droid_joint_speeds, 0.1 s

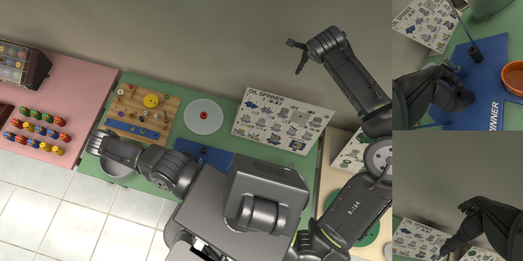R joints 133 4 -116 68 106 -69 60, 591 34 1417, 0 0 -100, 100 0 0, 81, tips 13 -10 103, 18 89 104, 3 90 105, -11 90 102, -24 88 86. L joints -17 68 -56 121 -18 -35 68, 211 242 862, -9 3 -100, -90 43 9, 28, tips 13 -17 105, 21 -57 106, 6 -59 105, -8 -35 47, -18 -35 43. Torso joints 916. Base. Camera -22 98 2055, 32 16 -93, 51 -86 3

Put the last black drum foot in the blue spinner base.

[0.00, 0.00, 0.00, 0.00, 0.00, 0.00, 0.00, 0.00, 0.000, 0.000, 0.000, 0.000, 0.000, 0.000, 0.000, 0.000, 0.000, 0.000, 0.000, 0.000, 0.000, 0.000, 0.000, -0.07, 0.45, 0.10, 0.62, 0.15, -0.26, 0.08, 0.47, 0.000, 0.017, 0.000, -0.005, -0.037, -0.002, 0.000, -0.022, 0.000, 0.001, -0.002, 0.019, -0.006, 0.001, 0.022, 0.000, 0.000, 0.000, 0.00]
